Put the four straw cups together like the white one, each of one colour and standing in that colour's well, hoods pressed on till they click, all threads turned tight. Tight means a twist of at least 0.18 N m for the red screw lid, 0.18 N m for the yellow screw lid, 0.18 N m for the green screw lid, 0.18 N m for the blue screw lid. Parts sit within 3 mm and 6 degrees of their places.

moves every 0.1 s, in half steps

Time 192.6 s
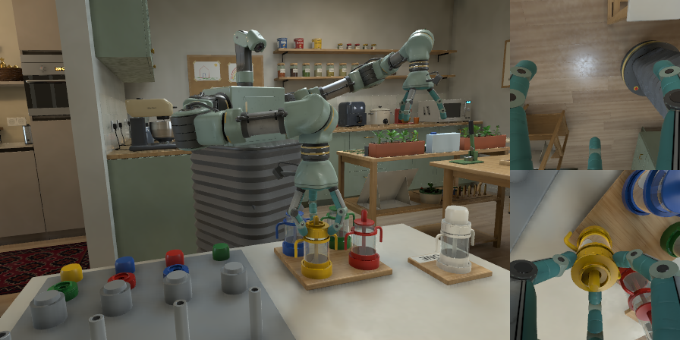C510 R531563426500600500593500538049t500467645i528516645m472516645e463508447 L639509545500600500427500431142t500582647i571459647m429459647e619467611

R497506502500632500500
R497506502500632500500
R497506502500624500500
R498506504500588500500
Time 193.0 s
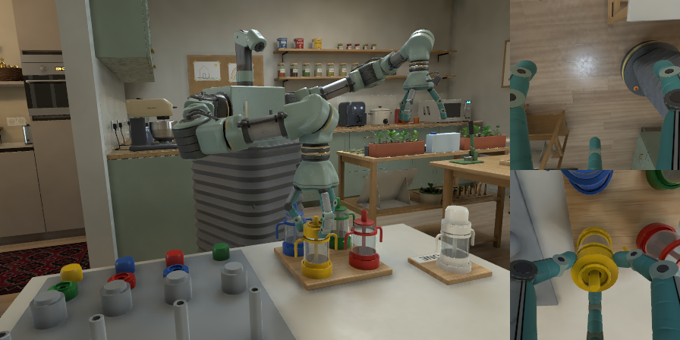C510 R531563426500600500592500461049t500467645i528516645m472516645e464513448 L639509545500600500427500431142t500582647i571459647m429459647e619467611

R497506502500546500500
hold
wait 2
R497502502t500510497i487492496m512492496
R498500501t500501500i499500500m501500500
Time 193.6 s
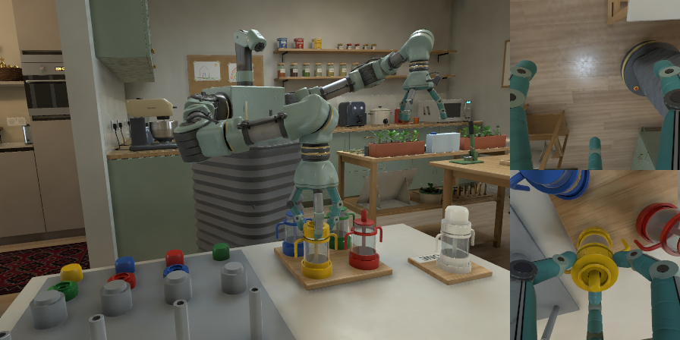C510 R531563426500600499583499444050t500467645i528516645m471516646e464515449 L639509545500600500427500431142t500582647i571459647m429459647e619467611

R498496501t500499500i501501500m499501500
R498494501t500498500i502501500m498501500
R498494501t500497500i502501500m497501500
R498494501500494500500i502501500m498501500
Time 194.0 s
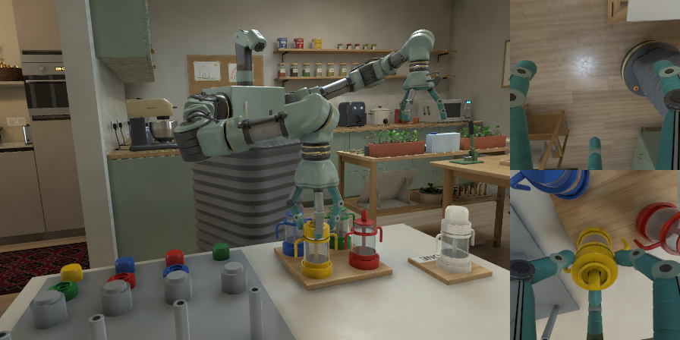C510 R531562426500600500583500444056t500463646i531518646m469518646e465514448 L639509545500600500427500431142t500582647i571459647m429459647e619467611

R498496501500456500500
R497496502500412500500t500499500i502501500m498501500
R498496501500378500500t500498501i502501501
R498496501500368500500i502501501m498501501
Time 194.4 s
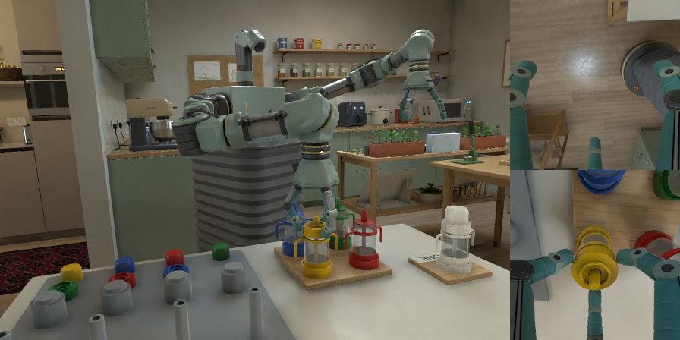C510 R531562426500600500600500493061t500461646i533519646m467519646e464511448 L639509545500600500427500431142t500582647i571459647m429459647e619467611

R498498501500366500500
R497498502500366500500t500499500
R498496501500366500500
R498496501500366500500
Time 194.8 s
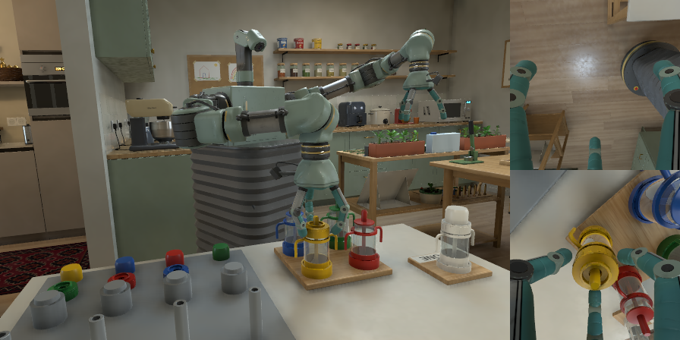C510 R531562426500600500573500568063t500460647i534520647m466520647e463506447 L639509545500600500427500431142t500582647i571459647m429459647e619467611

R498496501500366500500
R498498501500364500500
R497498502500364500500
R498498501500366500500
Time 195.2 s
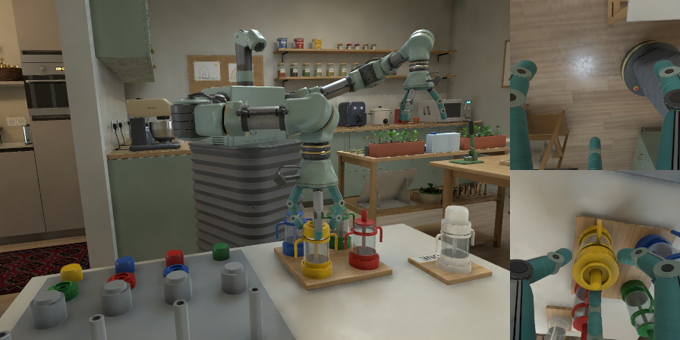C510 R531562426500600500500500600063t500460647i534520647m466520647e463502447 L639509545500600500427500431142t500582647i571459647m429459647e619467611

R497498502500366500500
R499496503500366500500
R499496503500366500500
R499496503500366500500
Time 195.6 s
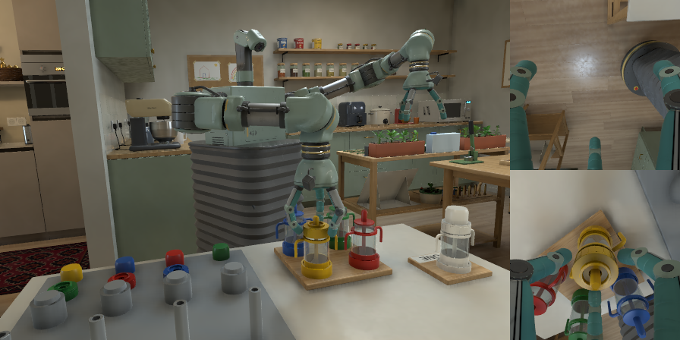C510 R531562426500600500427500568063t500460647i534520647m466520647e463498447 L639509545500600500427500431142t500582647i571459647m429459647e619467611

R498498501500366500500
R498498501500366500500
R498498501500366500500
R498496501500366500500
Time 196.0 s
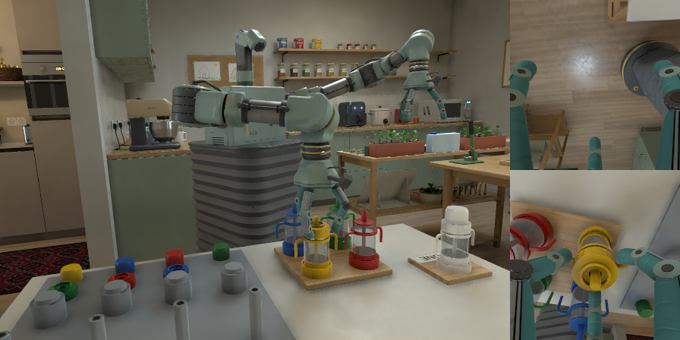C510 R531562426500600500400500493063t500460647i534520647m466520647e464495447 L639509545500600500427500431142t500582647i571459647m429459647e619467611

R497498502500366500500
R499496503502366499500
R498498504502366499500
R498496501500372500500
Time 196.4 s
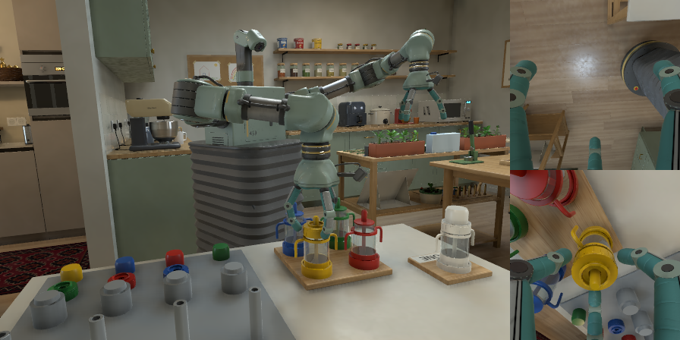C510 R531562426500600500437500423063t500460647i534520647m466520647e464492447 L639509545500600500427500431142t500582647i571459647m429459647e619467611

R498498501500410500500
R498498501500454500500
hold
hold
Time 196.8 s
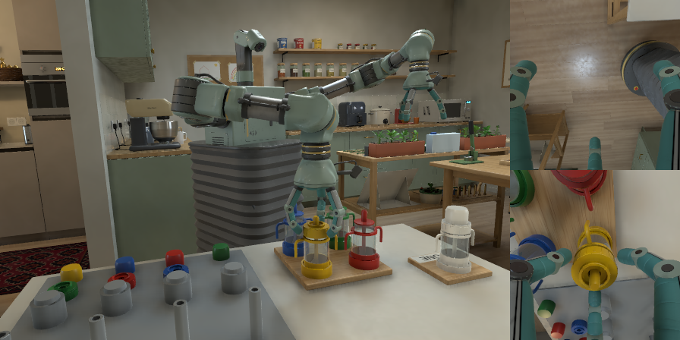C510 R531562426500600500462500407063t500460647i534520647m466520647e464491447 L639509545500600500427500431142t500582647i571459647m429459647e619467611

hold
Rt500508500i493496500m508496500
Rt500504499i495497499m505497499
Rt500516496i480488493m520488493
Rt500500501i496498500m501500500
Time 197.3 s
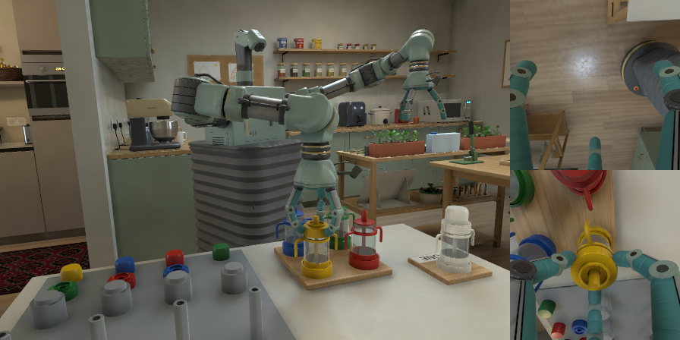C510 R531562426500600500462500408050t500466646i528516646m471516646e464491447 L639509545500600500427500431142t500582647i571459647m429459647e619467611

Rt500513497i485492495m516491495
Rt500527489i469483484m532482483
Rt500538480i458476469m544475468
hold
R498502504t500535481
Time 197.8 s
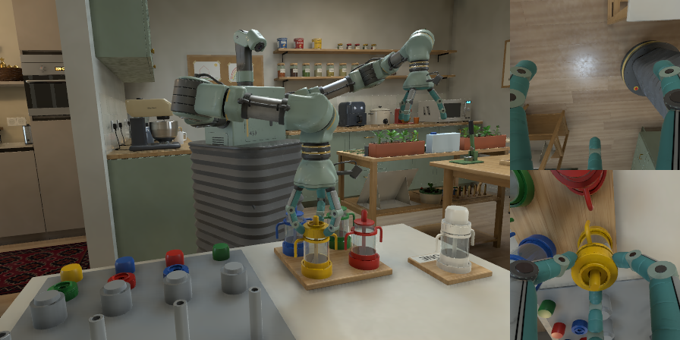C510 R531562426500600500462500408048t500468646i527516646m472517646e464491447 L639509545500600500427500431142t500582647i571459647m429459647e619467611

R498510504m542474469
R496514505500524500500
R495512503500566500500e502526499
R495512503500604500500
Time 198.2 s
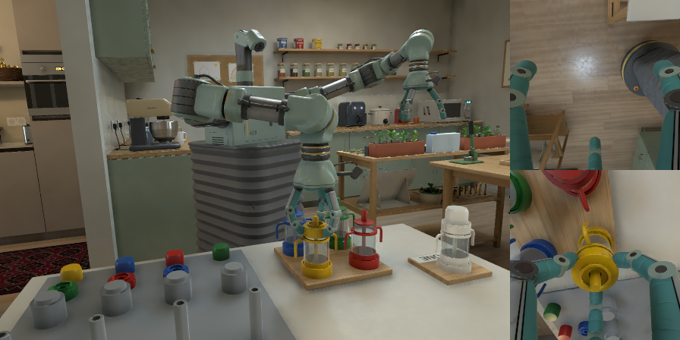C510 R531563426500600500456500410048t500469645i527516645m472518646e464492447 L639509545500600500427500431142t500582647i571459647m429459647e619467611

R497512502500626500500
R497512502501630502500
R497512502503632501500
R495512503502632499500
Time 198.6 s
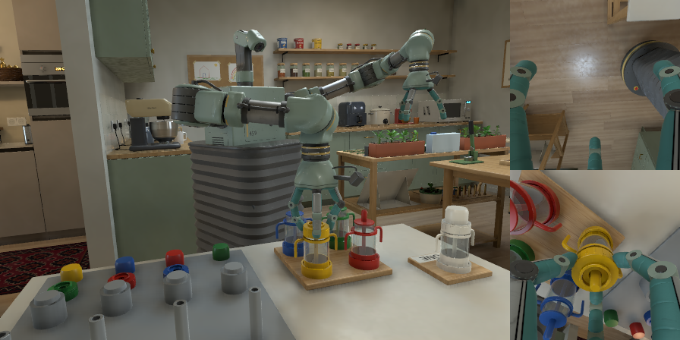C510 R531563426500600500404500472048t500469645i527516645m472518646e464495447 L639509545500600500427500431142t500582647i571459647m429459647e619467611

R495510503500632500500
R496510505500632500500
R498510504501632502500
R497510502500632500500t500534482m541472469
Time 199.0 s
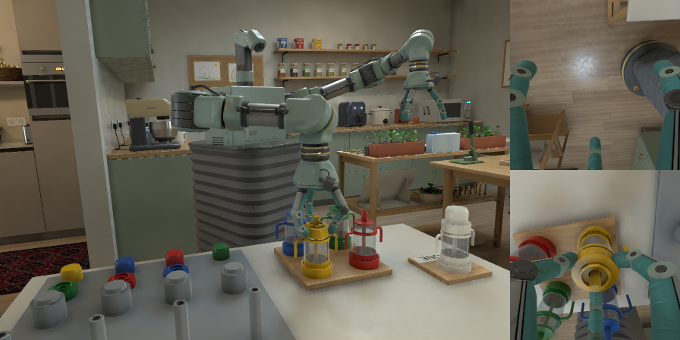C510 R531563426500600500413501549048t500468645i527516645m473518646e463498447 L639509545500600500427500431142t500582647i571459647m429459647e619467611

R497510502500630500500
R497510502500630500500
R498510504502632499500
R497510502500632500500
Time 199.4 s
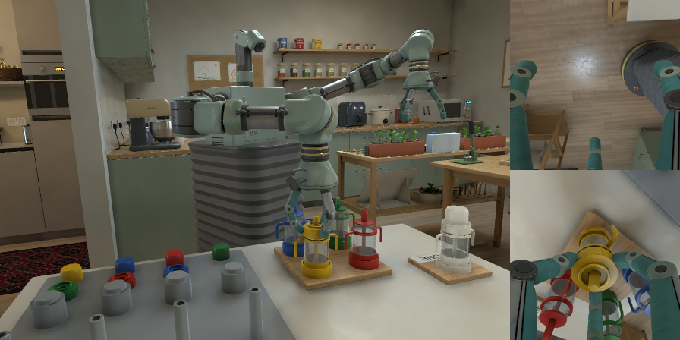C510 R531563426500600500474500596048t500468645i527516645m472517646e463501447 L639509545500600500427500431142t500582647i571459647m429459647e619467611

R497508502500632500500
R498508501501630502500
R498508501501632502500
R498508501500632500500
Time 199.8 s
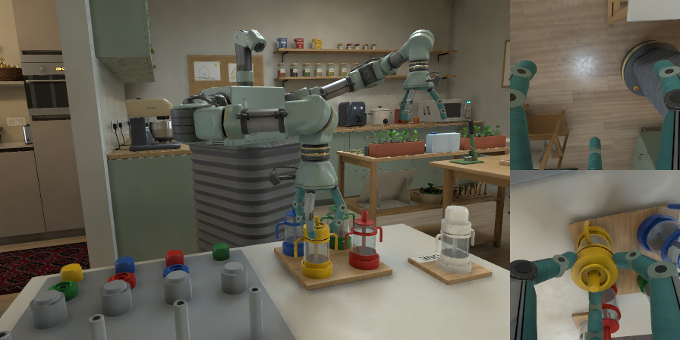C510 R531563426500600500550500587048t500468645i527516645m472517646e463505447 L639509545500600500427500431142t500582647i571459647m429459647e619467611

R497508502500632500500
R497510502500614500500e507534505
R497516502500582500500e507532505
R497520502501554502500e510530506
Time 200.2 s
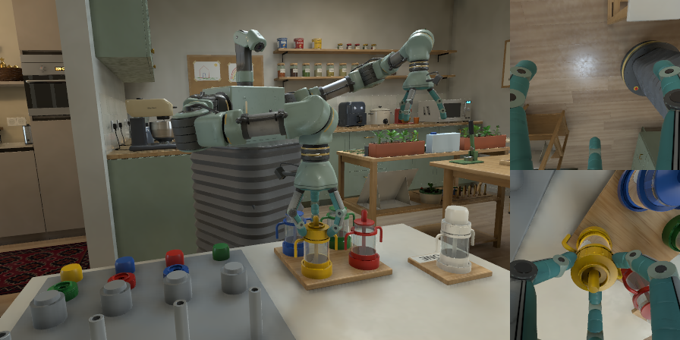C510 R531563426500600499594500534048t500468645i526516645m472517646e463509447 L639509545500600500427500431142t500582647i571459647m429459647e619467611

R495526503501538502500e507526505
R495528503503534501500i460476471
R495528503503532501500m542475470
R495526503503534501500
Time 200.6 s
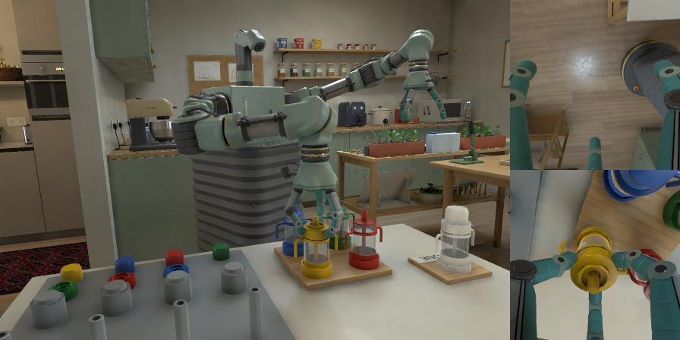C510 R531564426501600499599499513048t500468645i527515645m472517645e463511448 L639509545500600500427500431142t500582647i571459647m429459647e619467611

R495526503501534502500
R495526503501530502500
R495526503501524502500
R497500499500492500500
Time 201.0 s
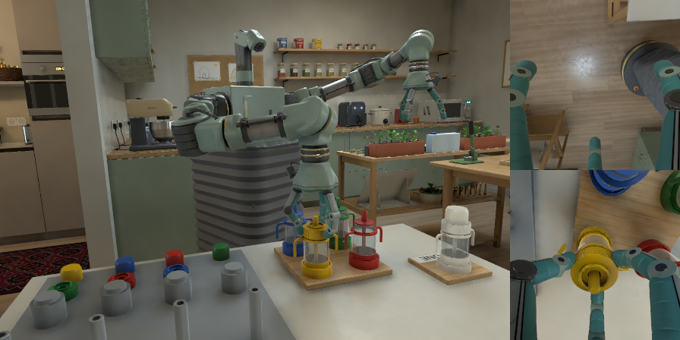C510 R531564426501600499600499496048t500468645i529513645m475519645e464512448 L639509545500600500427500431142t500582647i571459647m429459647e619467610

hold
hold
R498500501
hold
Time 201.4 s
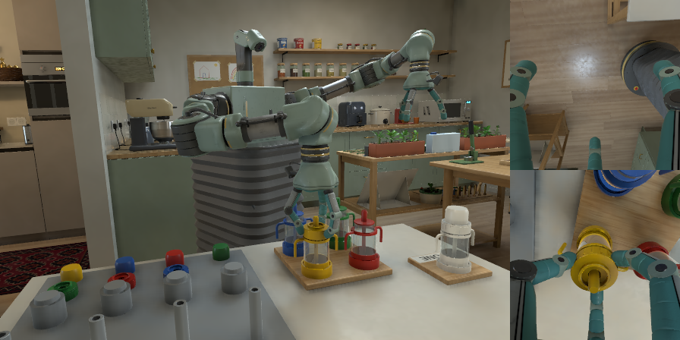C510 R531563426501600499600499503048t500467645i528514645m474518645e463511448 L639509545500600500427500431142t500582647i571459647m429459647e619467611

R497496502
hold
Ri458477471m541475470
hold
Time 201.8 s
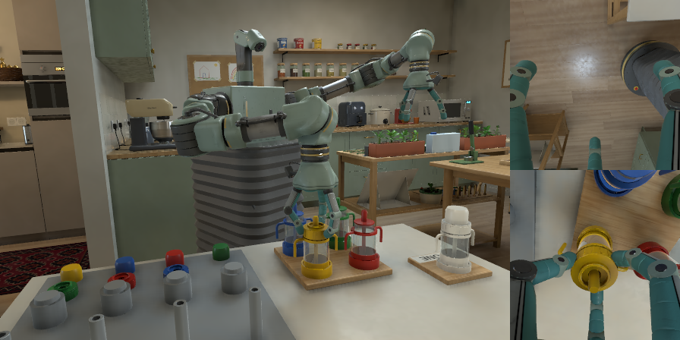C510 R531563426501600499600499503048t500468645i528514645m474518645e463511448 L639509545500600500427500431142t500582647i571459647m429459647e619467611

Rt500534484i460478473m540476473
R498498501t500517494i478488491m521486491
R498500501t500499500i499500500m500499500
R498502501t500498500i500501500m499500500
Rt500498500i501501500m498501500
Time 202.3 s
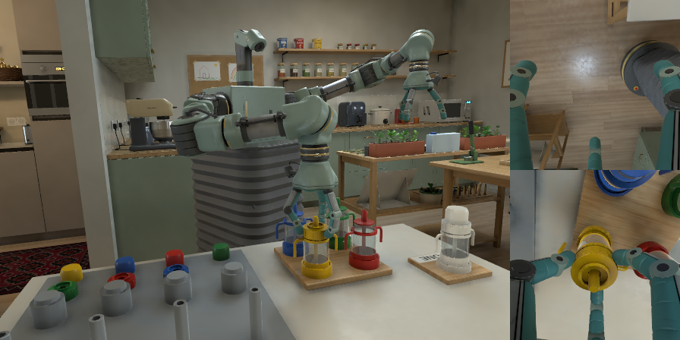C510 R531563426501600499600499503052t500465645i530515646m472519646e463511448 L639509545500600500427500431142t500582647i571459647m429459647e619466611

Rt500498500i502501500m498501500
Rt500498500m498501500
Ri501501500
Ri502502500m497501500
R499496503t500499501i502503501m497500501
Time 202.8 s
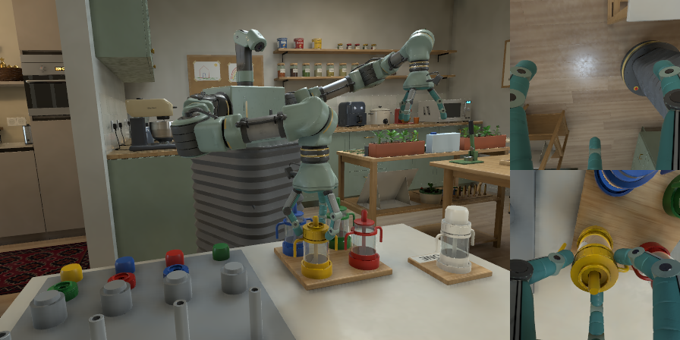C510 R531564426501600499600499503058t500463645i532516646m470521646e463511448 L639509545500600500427500431142t500582647i571459647m429459647e619467611

Rt500498501i502503501m497499501
Rm497499501
hold
R498486501t500499500i501501500m499500500
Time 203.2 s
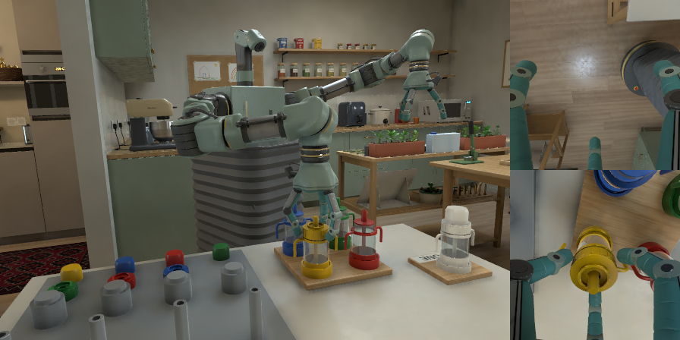C510 R531564426501600499600499503062t500461646i534519647m466520647e463511448 L639509545500600500427500431142t500582647i571459647m429459647e619466611

R498468501
R497450502
R490442503
R476450502500494500500
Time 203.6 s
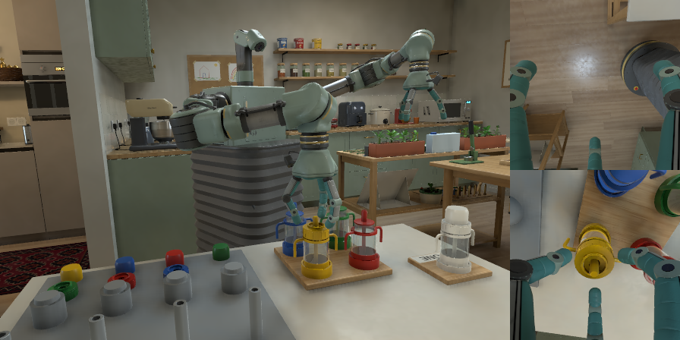C510 R530556426501600499600499503064t500460646i535520647m466520647e463507447 L639509545500600500427500431142t500582647i571459647m429459647e619466611

R457464502500484500500
R437482502500472500500
R419494504500462500500
R410504504501458502500
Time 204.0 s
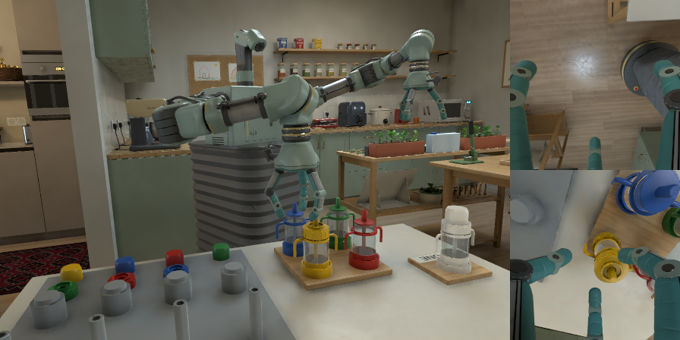C510 R519553426501600499598499520064t500460646i535520647m466520647e453504447 L639509545500600500427500431142t500582647i571459647m429459647e619467611

R405510504501456502500
R404516505501456502500
R404518505500454500500
R405522504500456500500
